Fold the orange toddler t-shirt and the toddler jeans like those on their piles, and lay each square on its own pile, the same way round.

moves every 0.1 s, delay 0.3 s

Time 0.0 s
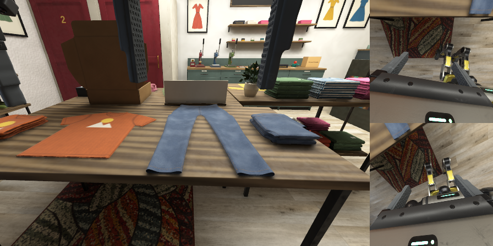C524 R504504287500600500596500473110e561470247 L425515308500600500596500473110e398481244 E515524

hold
R500499500 L500499500
R500495500e500495500 L500495500e500495500
R500490500e500490500 L500490500e500490500
R500486500e500485500 L500486500e500485500
R500482500e500482500 L500482500e500482500
R500478500e499480500 L500478500e501479500
R500474500e498479500 L500474500e502478501
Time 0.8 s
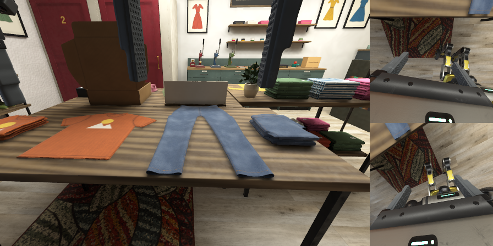C524 R504504287500600500596500473110e561470247 L425515308500600500596500473110e398481244 E515524

R500476500e499479500 L500476500e501479501
R500478500e500479500 L500479500e500479500
R500480500e500479500 L500480500e500479500
R500480500e500479500 L500479500e500479500
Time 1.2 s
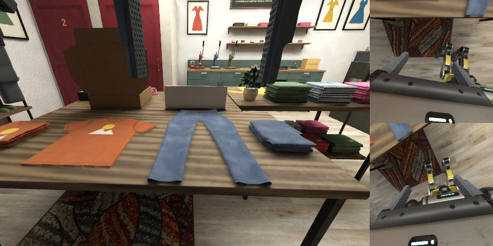C524 R504503287500600500596500473110e560469247 L425513308500600500596500473110e399481244 E515524

R500481500e501479500 L500480500e500480500
R500480500e500479500 L500480500e500480500
R500478500e500480500 L500479500e500479500
R500479500e500480500 L500480500e500479500
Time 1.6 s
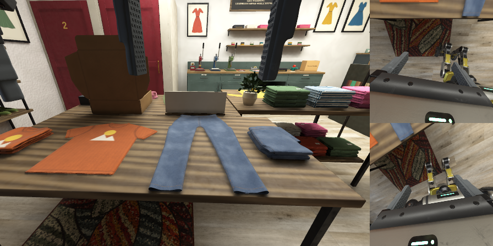C524 R504503287500600500596500473110e560468247 L425513308500600500596500473110e399479244 E515524

R500481500e501480500 L500481500e500480500
R500480500e500480500 L500480500e500480500
R500480500e500480500 L500480500e500480500
R500480500e500480500 L500479500e500480500
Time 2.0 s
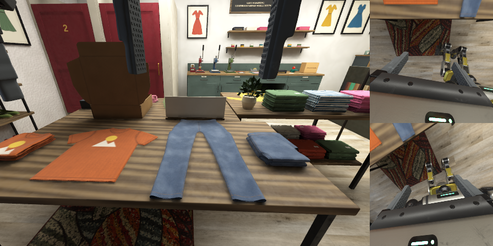C524 R504502287500600500596500473110e560469247 L425513308500600500596500473110e399480244 E515524

R500481500e500480500 L500480500e500480500
R500480500e500480500 L500480500e500480500
R500480500e500480500 L500481500e500480500
R500480500e500480500 L500481500e500480500
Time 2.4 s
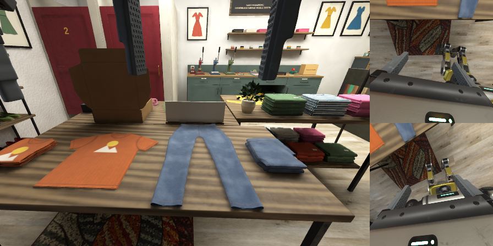C524 R504502287500600500596500473110e560469247 L425513308500600500596500473110e399480244 E515524

R500481500e501480500 L500481500e499480500
R500480500e500479500 L500479500e500480500
R500480500e500480500 L500480500e500480500
R500480500e500480500 L500480500e500480500
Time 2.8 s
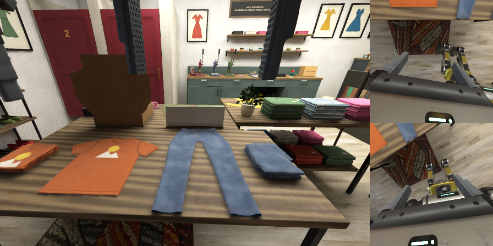C524 R504502287500600500596500473110e560469247 L425513308500600500596500473110e399480244 E515524

R500481500e501480500 L500481500e500480500
R500483500e501480500 L500483500e499481500
R500487500e502481500 L500487500e498483499
R500492500e502487500 L500492500e498489500
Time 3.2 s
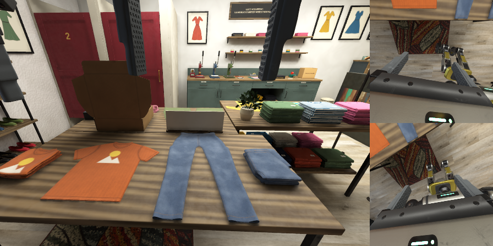C524 R504503287500600500596500473110e560469247 L425513308500600500596500473110e399480244 E515524

hold
L500499500
R500499500
hold
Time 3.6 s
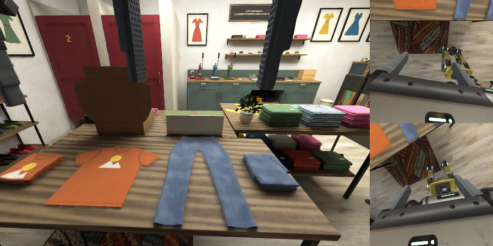C524 R504505287500600500596500473110e561470247 L425515308500600500596500473110e398481244 E515524

hold
hold
R499500500500500501500
R497501500499501503500
R494501499498503505500
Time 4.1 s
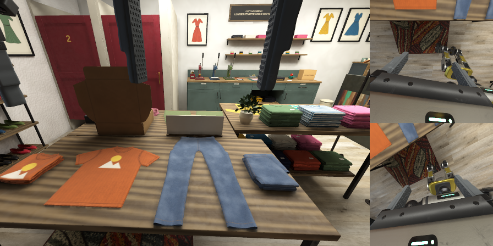C524 R504504287500600500596500473110e561470247 L425515308500600500596500473110e398481244 E515524

R491502499497504508500
R488503498495505512500
R485502497493507515500
R483500496492509517500
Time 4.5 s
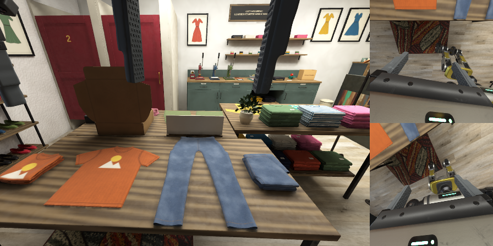C524 R503505287496600499596504471110e562470248 L425515308500600500596500473110e398481244 E515524

R480497496489511519500
R478493495486513521500
R478489495483516523500
R479484496480518525500
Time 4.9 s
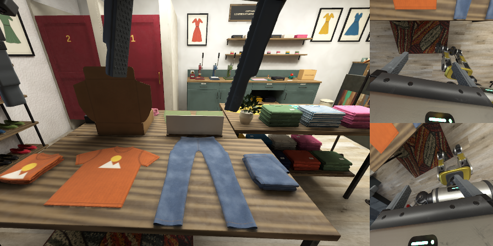C524 R496506285475596491590520461110e567472250 L425515308500600500596500473110e398481244 E515524

R481478498476519526500e527519513
R484472502472521526500e528522513
R489467507467522526500
R496463513462523526500
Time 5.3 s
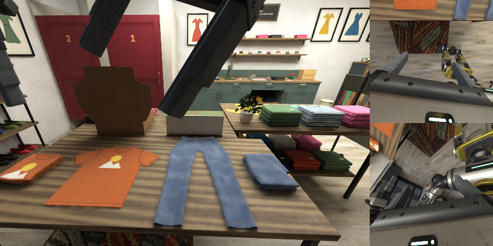C524 R487501283441578479568534435110e576477254 L425515308500600500596500473110e398481244 E515524

R504461520458523526500
R513462529454522526500
R522467537450522526500e531533505
R530475545446521526500
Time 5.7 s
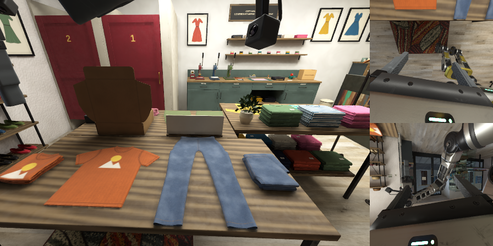C524 R482489285413542476535519408110e588486259 L425515308500600500596500473110e398481244 E515524

R539486551443519526500
R546500555441518526500
R550515556440517526500
R553531553439516527500
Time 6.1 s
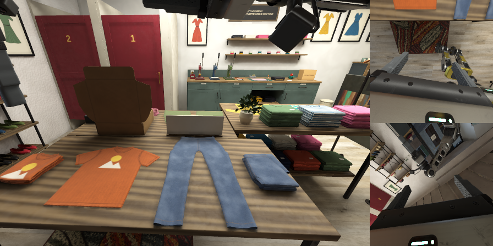C524 R491473302401488501505448415110e601500260 L425515308500600500596500473110e398481244 E515524

R555548547438516527500
R555563538439516526500e522534482
R553574527441516525500e519528479
R549580515444518523500e516526479
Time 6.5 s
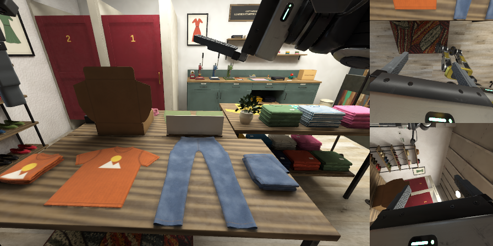C524 R512479325416472547524404484110e613514256 L425515308500600500596500473110e398481244 E515524

R545584503446519520500e514525479
R541586490448519518500e512522478
R538585476449520516500e511517476
R534582464451520513500e509516476
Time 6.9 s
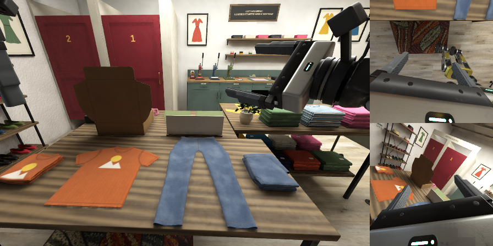C524 R535510337439502579562438549110e621528248 L425515308500600500596500473110e398481244 E515524

R530576454454520510500e507514477
R527567448457520507500e506512478
R527556447462519503500e504508480
R528544452467517498500e503507485
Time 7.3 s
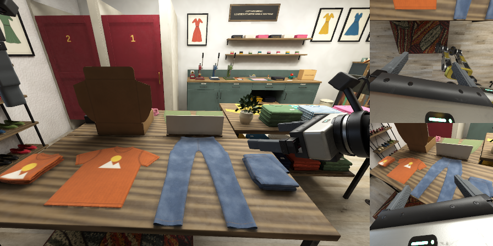C524 R552546327456550575586499551110e626537237 L425515308500600500596500473110e398481244 E515524

R528533460473515495500e501506491
R528524465478514493500e501506492
R527518468481513492500e501503493
R525515470482511492500e501503494
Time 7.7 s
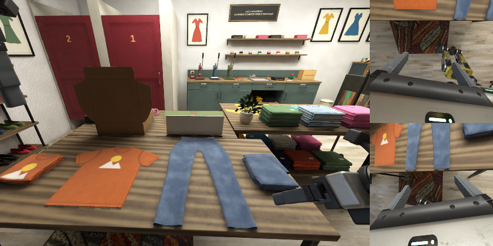C524 R564572305470583546595525516110e628541228 L425515308500600500596500473110e398481244 E515524

R522511472484510493500e501504494
R519508474486509494500e501503494
R516506477488507494500e500502497
R514504481490506494500e500501498
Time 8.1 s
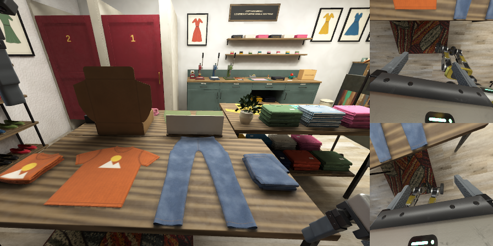C524 R575580290486596523598516491110e629543224 L425515308500600500596500473110e398481244 E515524

R511503485493505495500e501501496
R508502488495503497500e499502498
R505501492496502498500
R503500496
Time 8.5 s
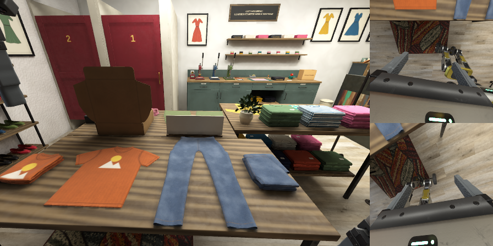C524 R582583280496600506597505477110e629544222 L425515308500600500596500473110e398481244 E515524

hold
hold
hold
L499501500
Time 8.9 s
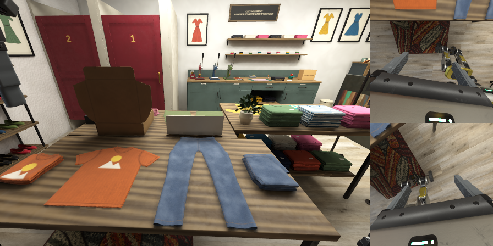C524 R585584276500600500596500473110e629544221 L425515308500600500596500473110e398481244 E515524

L495505500500498499500
L489510500499496499500
L484517499498494498500e486515500
L481524499498492497500e480522500
L480531499497491497500e477527501
